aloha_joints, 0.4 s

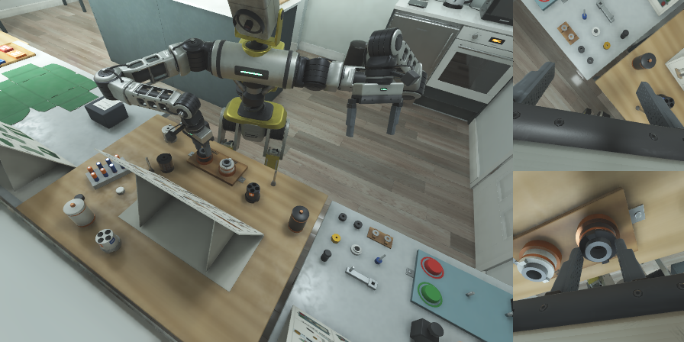R joints 80 48 -84 130 93 -90 -69, 293 -130 65, -15 9 -98, -49 -87 0, 44. L joints 134 85 -89 127 -85 110 -121, 337 373 303, 45 16 -88, 34 -94 0, 110. Torso joints 379. Base. Camera 901 140 704, -65 -7 -75, -19 98 7
[2.339, 1.482, -1.552, 2.215, -1.485, 1.913, -2.107, 1.00, 1.389, 0.835, -1.463, 2.262, 1.622, -1.563, -1.209, 0.40, 0.379, 0.000, 0.000, 0.000]

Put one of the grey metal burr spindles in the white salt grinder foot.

[2.339, 1.482, -1.552, 2.215, -1.485, 1.913, -2.107, 1.00, 1.392, 0.832, -1.460, 2.264, 1.627, -1.566, -1.204, 0.43, 0.379, 0.000, 0.000, 0.000]
